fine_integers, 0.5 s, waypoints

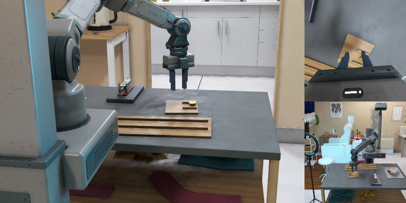R 631 -243 76, -1 0 -100, 59 -81 0, 38. Base. Camera -912 -427 508, 94 17 -30, 18 -98 -2
63082,-24269,7615,29858,9767,-112,3804,0,0,0

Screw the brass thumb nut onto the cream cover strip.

60877,-29527,5615,29302,11388,-84,3804,35,0,-3
